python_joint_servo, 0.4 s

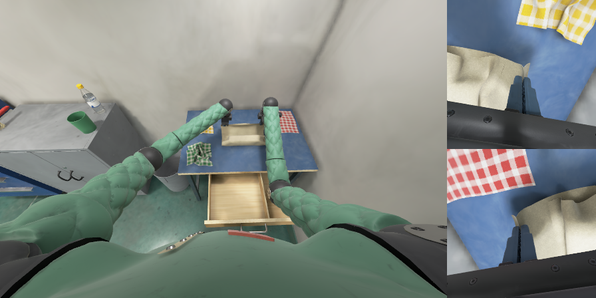R joints 27 3 3 80 3 -92 -92, 895 -314 891, 25 0 -97, -97 3 -25, 2. L joints 47 10 -59 71 32 -82 -44, 896 -50 892, 26 1 -96, 96 -4 26, 2. Torso joints 905. Base. Camera 140 -5 1654, 58 -3 -81, -5 -100 0
right.servo_j([0.465, 0.059, 0.060, 1.404, 0.045, -1.607, -1.607])
right.gripper.move(0.002)
left.servo_j([0.826, 0.177, -1.033, 1.248, 0.556, -1.439, -0.760])
left.gripper.move(0.002)
torso.move(0.905)
base.move(0.000, 0.000, 0.000)

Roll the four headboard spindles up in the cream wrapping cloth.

right.servo_j([0.298, 0.047, 0.082, 1.667, 0.059, -1.489, -1.616])
right.gripper.move(0.000)
left.servo_j([0.748, 0.273, -1.076, 1.517, 0.366, -1.412, -0.609])
left.gripper.move(0.001)
